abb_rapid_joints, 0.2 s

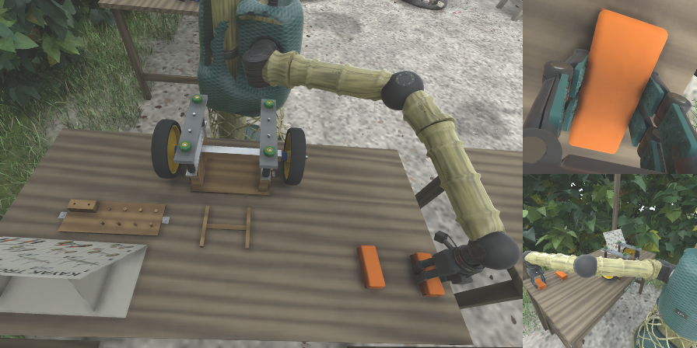R joints 105 12 -71 59 66 -80 9, 773 -790 26, 0 1 -100, 97 24 0, 47. Torso joints 440. Base. Camera 278 -1115 768, -9 57 -82, 96 27 8
MoveAbsJ [105.2,12.4,-71.5,59.2,65.9,-80.0,9.1], vmax, fine, tool0;
g_MoveTo 47.2;
Set_torso [440.2];
Set_base [0.0,0.0,0.0];

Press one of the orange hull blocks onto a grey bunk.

MoveAbsJ [105.3,12.3,-71.5,59.3,65.8,-80.0,9.1], vmax, fine, tool0;
g_MoveTo 32.7;
